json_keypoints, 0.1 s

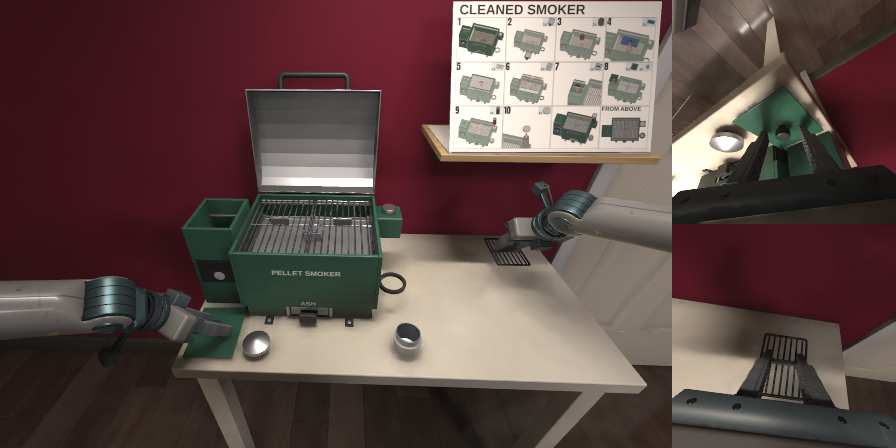R 634 -690 75, 57 -21 -79, -34 -94 1, 43. L 647 92 31, 39 -42 -82, 74 67 0, 55. Base. Head -18 34. Camera 139 -29 606, 79 -25 -56, -31 -95 0
{"right": {"points": [565.5, -664.7, 170.3, 644.8, -660.8, 74.9, 623.3, -720.0, 75.4]}, "left": {"points": [600.2, 142.9, 128.9, 674.5, 117.3, 30.7, 618.6, 66.6, 30.6]}, "base": [0.0, 0.0, 0.000], "head": [-0.313, 0.594]}

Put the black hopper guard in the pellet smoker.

{"right": {"points": [544.8, -595.8, 191.3, 625.0, -596.3, 98.1, 606.9, -646.3, 98.0]}, "left": {"points": [600.1, 142.8, 129.0, 674.4, 117.3, 30.8, 618.6, 66.6, 30.7]}, "base": [0.0, 0.1, 0.000], "head": [-0.310, 0.594]}
